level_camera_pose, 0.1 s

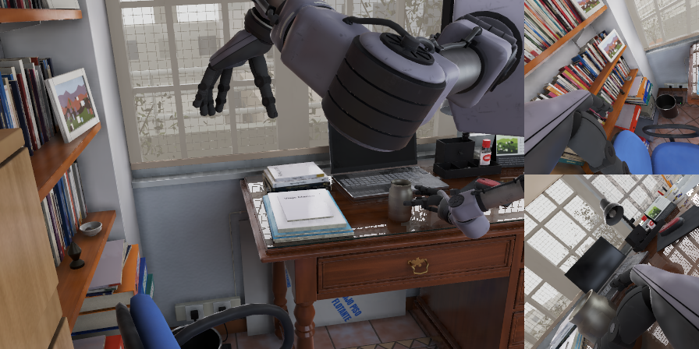R 452 586 1361, -83 7 56, 56 -1 83, 96, tips 15 -13 123, 26 104 125, 5 107 125, -16 107 122, -39 100 104. L -42 162 792, 0 100 0, 86 0 -51, 96, tips 15 12 123, 26 -105 124, 5 -106 125, -16 -106 122, -40 -102 103. Base. Camera 1490, -2 34 94, 100 5 0
R613646590417507556556499583096t500500500i500500500m500500500r500500500l500500500 L489540448500600500586500449096t500500500i500500500m500500500r500500500l500500500 B500500500

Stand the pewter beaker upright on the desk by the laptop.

R620644585417507556556499583096i500502500m500499501l500502499 L489541448
